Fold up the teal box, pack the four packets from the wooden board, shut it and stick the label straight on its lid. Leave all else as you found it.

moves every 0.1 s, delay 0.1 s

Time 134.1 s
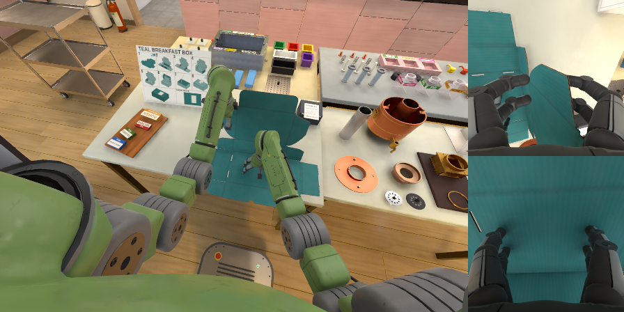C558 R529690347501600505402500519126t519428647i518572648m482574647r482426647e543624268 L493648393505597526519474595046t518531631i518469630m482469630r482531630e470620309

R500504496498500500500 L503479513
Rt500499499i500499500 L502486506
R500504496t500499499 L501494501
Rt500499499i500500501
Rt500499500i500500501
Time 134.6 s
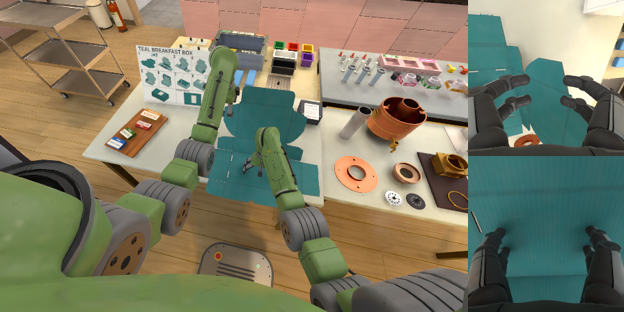C558 R529690347500600500402500520126t519427647i518572647m482574647r482426647e543623271 L494640400505597524519475595046t518531631i518469630m482469630r482531630e471611317

Rt500499500 L500500499
Rt500499500i500501500
Ri500501499 L500500499
hold
L500500499
Ri500502499
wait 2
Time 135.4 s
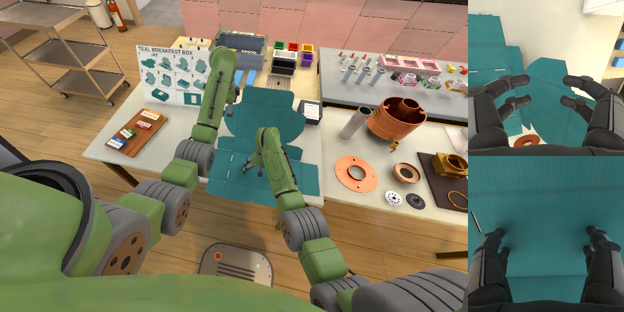C558 R529690347500600500402500520126t519426646i518573647m482574647r482426647e543623271 L494641400505597525519475595046t518531631i518469630m482469630r482531630e471612317

R500497497t500506500i500495500m500494500r500506500 L497499488
R500491497t500511500i500489500m500488500r500511500 L494499476
R500486498t500512500i500488500m500488500r500511500 L492499463500499500500
R500485498t500510500i500489500m500489500r500511500 L490499453
R500491499t500507500i500489500m500489500r500511500 L489501448
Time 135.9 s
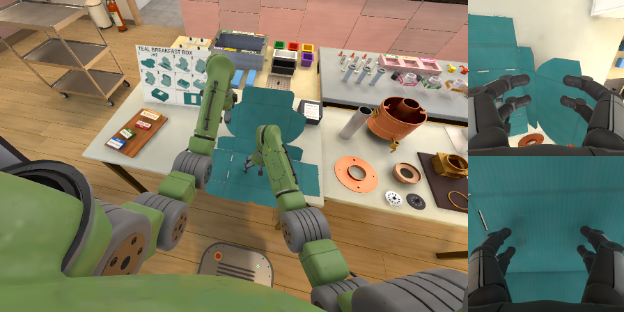C558 R529686346500600500402500519105t519439647i518561647m482561647r482439647e543622270 L490641385505597526518474595046t518531631i518469630m482469630r482531630e469619305

R502497501t500505500i500488500m500489500r500511500 L491505448500500500500
R503500502t500505500i500489500m500489500r500511500e500500503 L496512450e490511455
R503500503t500506500i500489498m500489498r500511499e500498504 L501519452499499500500e490510454
R504501503t500507499i500488492m500489493r500511494 L504524454
R504502503t500508500i500488488m500488488r500512489 L507529456
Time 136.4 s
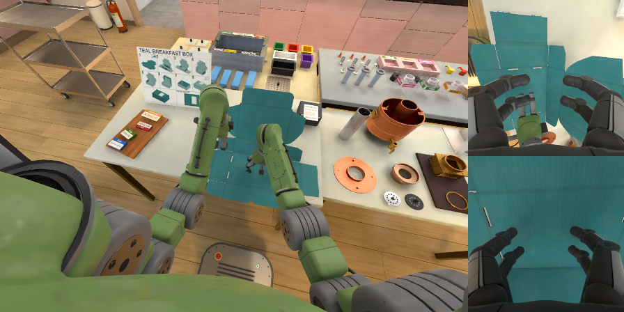C558 R530688348500600499402500519077t519449647i518542644m482543644r482457645e543623272 L489650359505596526517473595046t518531631i518469630m482469630r482531630e463630281

R505501504t500509497i500489486m500489486r500512485 L508530457
R505501505t500509494i500496493m500496493r500504493 L508530457
R505501505500499500500t500509491i500497495m500497495r500503494 L508529457
R505500504t500510488 L508529457
R505500504t500504494 L507531459500501500500
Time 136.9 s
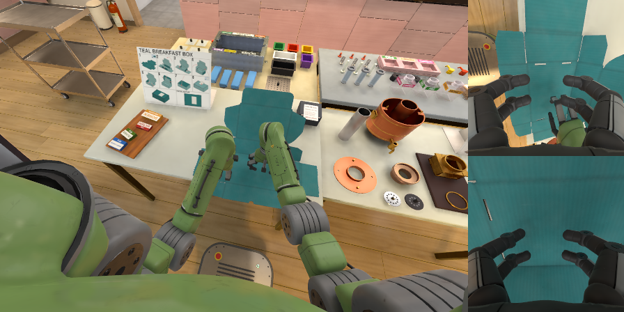C558 R533688351500600499402500518051t519464637i518531631m482532631r482468631e544622275 L493666336504596526517473595046t518531631i518469630m482469630r482531630e456639259

R505501504t500502496r500501499 L506534461501501500500
R504501503t500502497 L506539467503500499500
R503500502t500505498i500495499m500495499r500505499 L505541474505500498500
R502500502t500510498i500485494m500484494r500516494 L503535481505500499500
R502500501t500501499i500501500m500501500r500499500 L501526487504500499500
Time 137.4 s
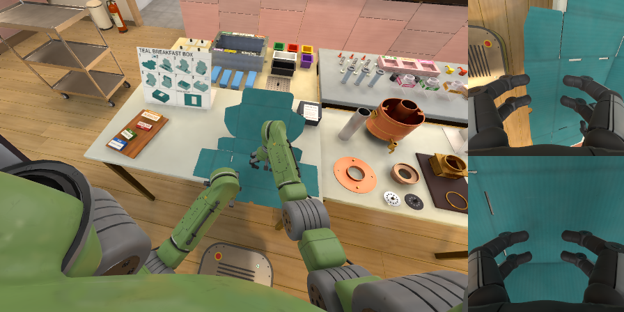C558 R535689353500600499402500518043t519469632i518529630m482529630r482471630e544622277 L496685321505595531517468593046t518531631i518469630m482469630r482531630e445641244

R502500500 L501513493
R501500500501499500500i500509503m500509503r500491503 L500504497
Rt500498500
R500499499500500500500
hold
R500500499 L500501499
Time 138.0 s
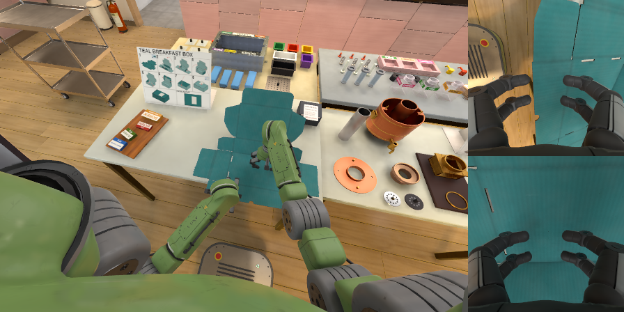C558 R535689354500600500402500518046t519469631i518531630m482531631r482469630e545622277 L496690319506594534517466592046t518531631i518469630m482469630r482531630e441641241

R500505499 L500509499501500500500
R500511499 L500517500502500500500
R500513499 L501517504502500499500
R500514499 L502513509502500499500
R500514499 L503505514
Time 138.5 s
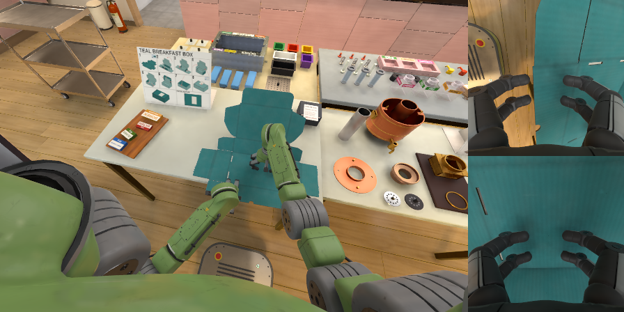C558 R535694354500600500402500518046t519469631i518531630m482531631r482469630e545623278 L496697320507593536517463592046t518531631i518469630m482469630r482531630e440642240

R499513499 L503496516499500500500
R500508499 L503484513493500501500
Ri500501501 L503473511487500503500
Rr500500501 L504469516484500503500
Ri500501502 L506471523483500503500
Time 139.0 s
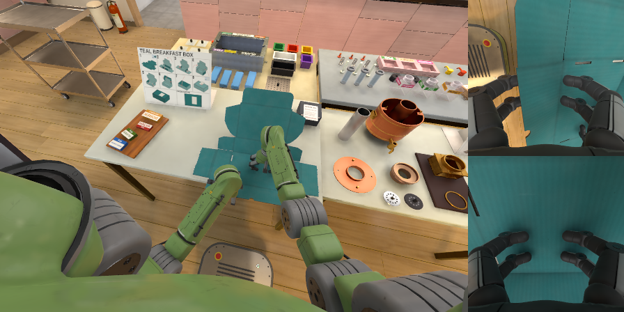C558 R535696355500600501402500518046t519469630i518531629m482530630r482469630e545624279 L498691328504597524517476595049t518531631i518466632m482466632r482531630e449643249

Rm500502502 L507477530484500503500i500503499m500504499
Ri500501503r500500502 L508483535486500503500i500504498m500505498
Rt500500501 L508491536491500502500i500505498
L508499534496500501500m500506498
L506505529i500505499
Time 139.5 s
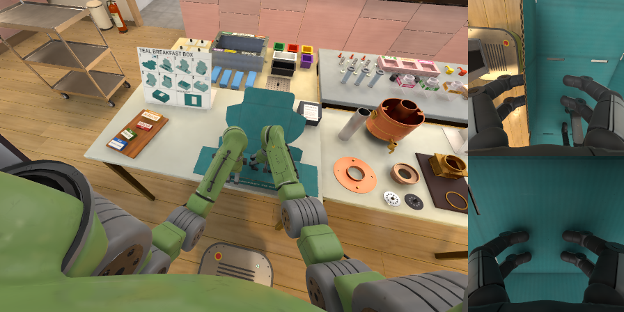C558 R535696355500600501402500518046t519469630i518531630m482530630r482469630e545624279 L500683343500600501519499598048t518531631i518467630m482467631r482531630e464637274

Rt500499501i500501503 L505508523m500505499
Rm500503502 L503506514m500505499
hold
Ri500502503 Lm500505499
Rt499499501 Lm500505499
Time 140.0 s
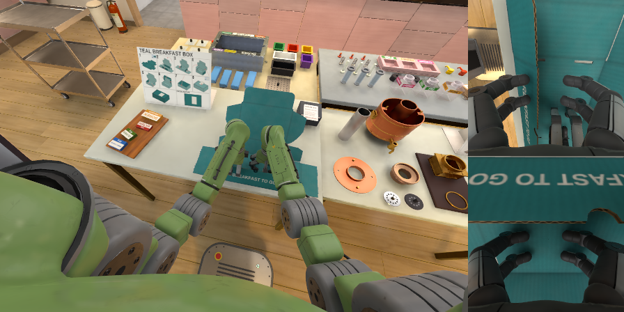C558 R535696355500600501402500518046t519469631i518531630m482531631r482469630e545624279 L502686351500600500519500598047t518531631i518469630m482468630r482531630e468635283

L500499498m500505499
L497494491500501500500
L494489481501502500500i500502500
L491489466504502499500
R501507494t500498501 L487489457506500499500
